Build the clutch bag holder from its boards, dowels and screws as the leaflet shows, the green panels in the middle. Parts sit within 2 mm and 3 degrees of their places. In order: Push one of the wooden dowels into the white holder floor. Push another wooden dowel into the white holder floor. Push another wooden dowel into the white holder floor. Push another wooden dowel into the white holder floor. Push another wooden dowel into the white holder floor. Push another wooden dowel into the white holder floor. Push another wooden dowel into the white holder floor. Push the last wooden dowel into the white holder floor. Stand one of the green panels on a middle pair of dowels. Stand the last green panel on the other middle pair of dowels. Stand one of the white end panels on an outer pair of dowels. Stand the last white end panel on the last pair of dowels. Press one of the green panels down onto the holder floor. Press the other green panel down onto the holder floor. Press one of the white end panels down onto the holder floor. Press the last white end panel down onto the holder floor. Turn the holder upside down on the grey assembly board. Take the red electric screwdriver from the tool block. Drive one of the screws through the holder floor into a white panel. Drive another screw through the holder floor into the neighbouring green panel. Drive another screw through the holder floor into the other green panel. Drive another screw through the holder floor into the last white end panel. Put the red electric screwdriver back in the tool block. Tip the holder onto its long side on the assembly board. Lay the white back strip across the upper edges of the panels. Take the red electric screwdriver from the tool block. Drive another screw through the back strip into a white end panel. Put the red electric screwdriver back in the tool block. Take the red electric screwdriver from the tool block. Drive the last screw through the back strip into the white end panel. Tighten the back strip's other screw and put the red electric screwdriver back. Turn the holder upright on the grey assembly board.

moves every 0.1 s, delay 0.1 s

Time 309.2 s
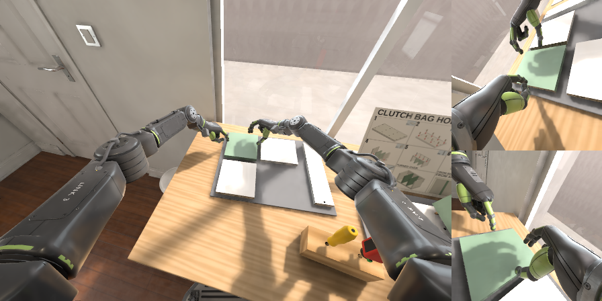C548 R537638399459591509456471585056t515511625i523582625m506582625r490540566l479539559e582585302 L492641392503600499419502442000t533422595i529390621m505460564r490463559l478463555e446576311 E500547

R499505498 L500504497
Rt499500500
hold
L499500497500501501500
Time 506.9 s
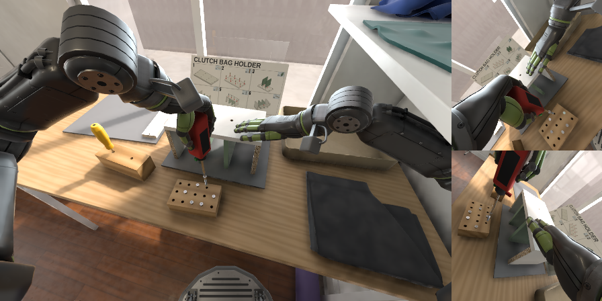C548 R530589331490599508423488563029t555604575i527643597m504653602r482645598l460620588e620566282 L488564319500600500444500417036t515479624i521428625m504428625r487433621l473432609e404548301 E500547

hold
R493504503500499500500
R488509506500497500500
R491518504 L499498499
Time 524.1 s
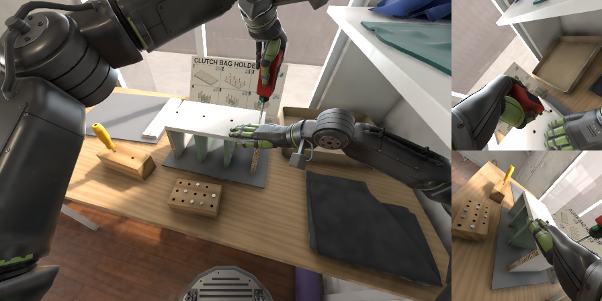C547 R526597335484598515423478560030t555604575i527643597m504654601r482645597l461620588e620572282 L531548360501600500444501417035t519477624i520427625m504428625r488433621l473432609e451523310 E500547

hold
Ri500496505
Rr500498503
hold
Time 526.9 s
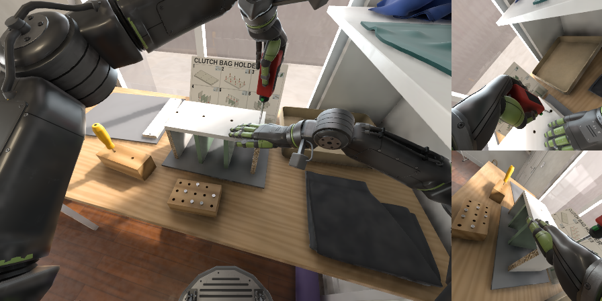C547 R526597335483598515423478560030t555604575i527644597m504655600r482645597l461621588e620572282 L531548360501600500444501417035t519477624i520427625m504428625r488433621l473432609e451523310 E500547

Rr500498503
Ri500497503
Ri500496504r501497503
Ri500495505
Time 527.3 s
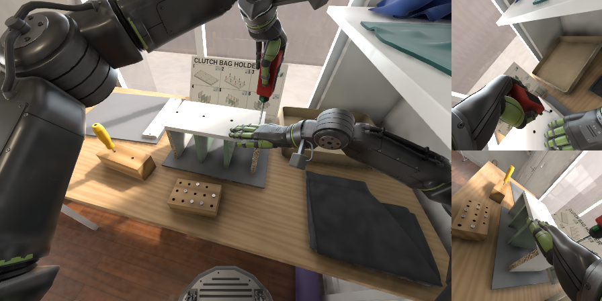C547 R526597335483597515423478560030t555604575i527643597m504654601r482645597l461621588e620572282 L531548360501600500444501417035t519477624i520427625m504428625r488433621l473432609e451523310 E500547

Ri500496503
Ri500497503r500498503
Ri500497502
Ri500497502
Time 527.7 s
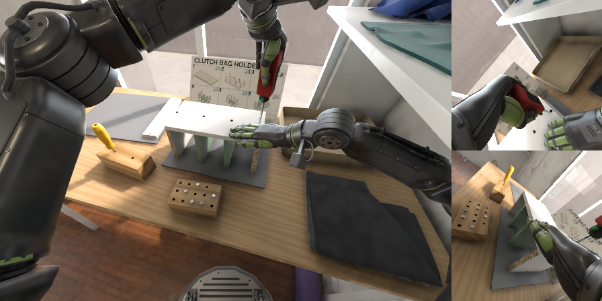C547 R526597335483597515423478560030t555604575i527643598m504654601r482645598l461621588e620572282 L531548360501600500444501417035t519477624i520427625m504428625r488433621l473432609e451523310 E500547

Ri500497501r500499502
Ri501498500r501498502
Ri501499499r501496504
Ri500499500r501494506
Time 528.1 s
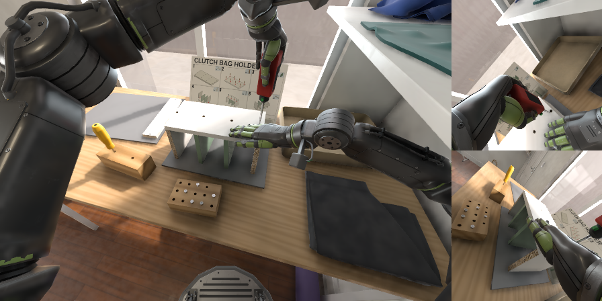C547 R526597335483598515423478560030t555604575i527643596m504654601r483645598l461621588e620572282 L531548360501600500444501417035t519477624i520427625m504428625r488433621l473432609e451523310 E500547

Ri500501498r500499501l500499501
Rl499502497
Ri500499502r500499500
Ri500500501
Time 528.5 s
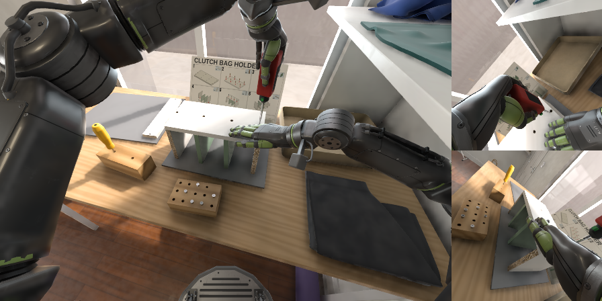C547 R526597335484598515423478560030t555604575i527644595m504654601r483645598l460620589e620572282 L531548360501600500444501417035t519477624i520427626m504428625r488433621l473432609e451523310 E500547

Ri500500502r500498500
Ri500501500
Rr500496502l500502497
Ri499498502r500499500
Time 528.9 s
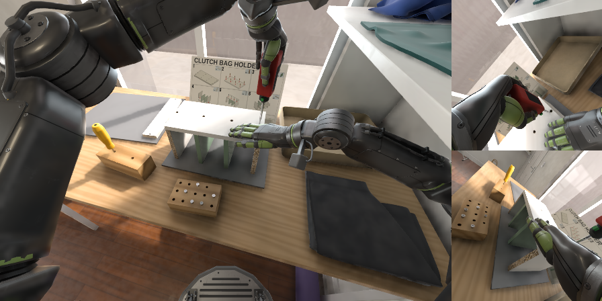C547 R526597335484598515423478560031t555604575i527645595m504655600r482644596l460621588e620572282 L531548360501600500444501417035t519477624i520427625m504428625r488433621l473432609e451523310 E500547

Ri499498503r500501498
Ri499498503
Rr500502498
Ri500498502r500500502
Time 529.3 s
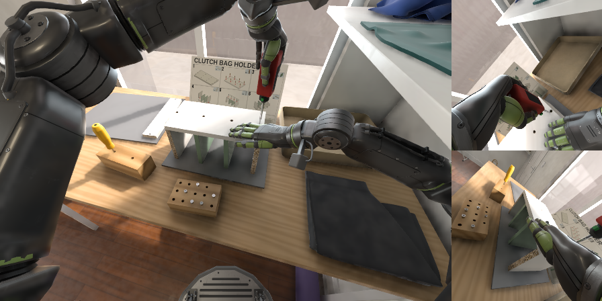C547 R526597335484598515423478560031t555604575i527645595m504655600r482645595l461620588e620572282 L531548360501600500444501417035t519477624i520427625m504428625r488433621l473432609e451523310 E500547

Rr500500502
Ri500498503r500498504
Ri499497504m504470524r500499502
Ri499497503r500498502
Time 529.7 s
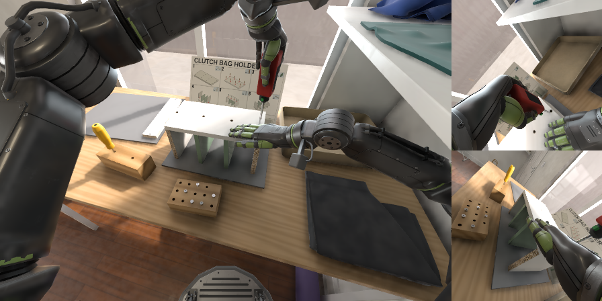C547 R526597335484598515423478560031t555604575i527645596m504655600r482646596l461620588e620572282 L531548360501600500444501417035t519477624i520427626m504428625r488433621l473432609e451523310 E500547

Ri499496504r500499501
Rm504470524r500499501
Rr500498502
Ri500496504
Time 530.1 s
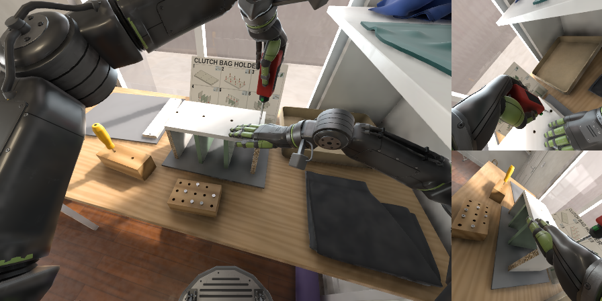C547 R526597335484598515423478560031t555604575i527644596m504655600r482646596l461620588e620572282 L531548360501600500444501417035t519477624i520427626m504428625r488433621l473432609e451523310 E500547

Rm504469524
Rr500498502
Ri499496505r500498503
hold
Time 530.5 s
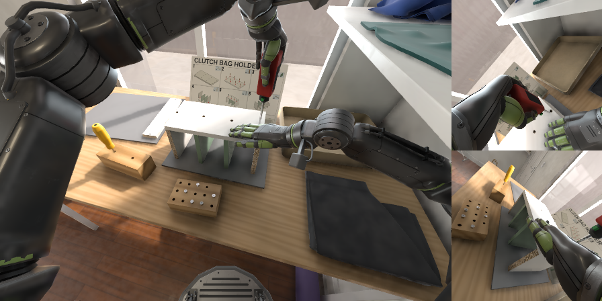C547 R526597335484598515423478560031t555604575i527644596m504655600r482645597l461621588e620572282 L531548360501600500444501417035t519477624i520427626m504428625r488433621l473432609e451523310 E500547

L499513502t501459482i500525492r500505499
L499507502t501462485i500524493m501513496
Rr500498502 L498498501t500463486i500523493m501512496
L498489501t500465487i500522494m500511497r501504499
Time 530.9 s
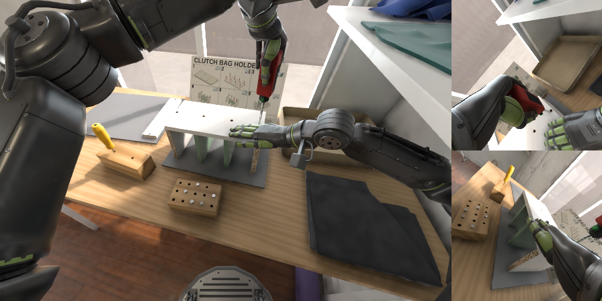C548 R526597334483597515423478560030t555604575i527644596m505655600r483645597l461621588e620572281 L531547359500600499443499418035t519478624i521427625m504428625r487434621l473432609e451522309 E500547

L498479501i500521494e506488494
Ri499495505 L497472501t500466488e508485493
Rm503470523r499498502 L492473503i499520494
L482481510t500467489i499520495
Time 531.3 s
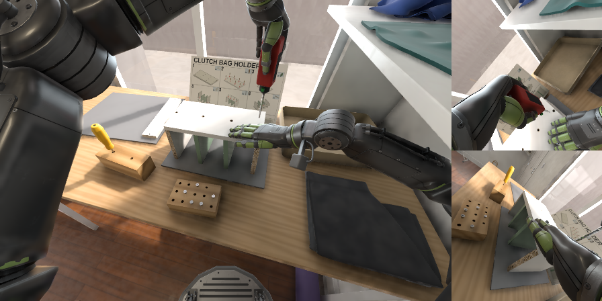C548 R526598334483597515423477560030t555604575i527643597m505654601r483645597l461621588e620572281 L530538360500600499443499418035t519478624i521427625m504428625r487434621l473432609e453518306 E500547

Ri498496505r499498502 L472488518
Rm502471523 L464494523501499499500
L461498525
L461499525
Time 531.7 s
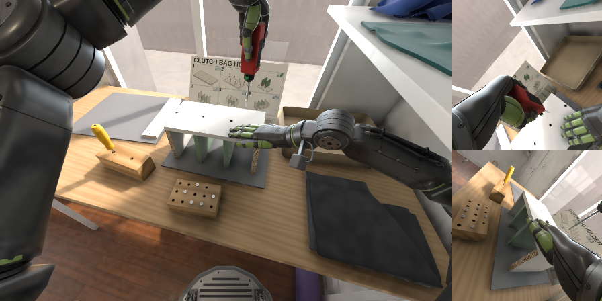C548 R526597334483597515423477559030t555604575i527644597m505654601r483645597l461621588e620572281 L516535369501600500444500417036t519478624i520427626m503428625r487434621l473432609e447519307 E500547

Ri498496504 L462499525
L462498525
Rm503472523 L464498523
L470498518
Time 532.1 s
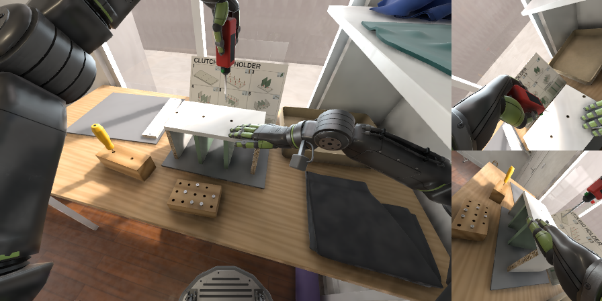C548 R526598334483597515423477559030t555604575i527643597m504654601r482645597l461621588e620572280 L500535380501600500444501417036t519478624i520427626m503428625r487434621l473432609e444521308 E500547

L480499511
L491499505
hold
hold
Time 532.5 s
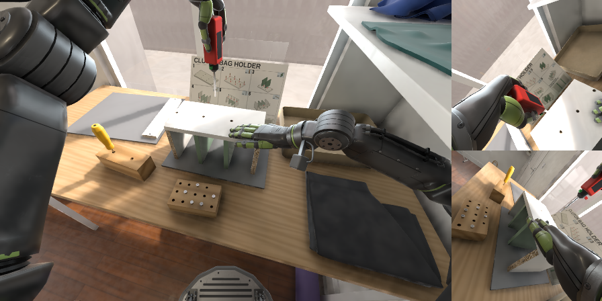C548 R526598334483597515423477559030t555604575i527644597m505655601r482645597l461621588e620572280 L495535383501600500444501417036t519478624i520427626m503428625r487434621l473432609e444522308 E500547

Rm502471523
R502516497
R502513497m502470523 L498499500500500499500
R502510497
